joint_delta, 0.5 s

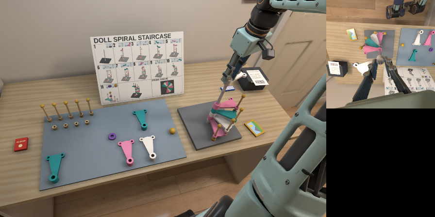R joints 73 31 39 90 -18 63 -36, 418 -363 296, 8 1 -100, -10 100 0, 25. Torso joints 366. Base. Camera 62 152 770, 52 -37 -77, -47 -88 10

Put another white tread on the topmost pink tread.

R692550591693578185360495 B500500500
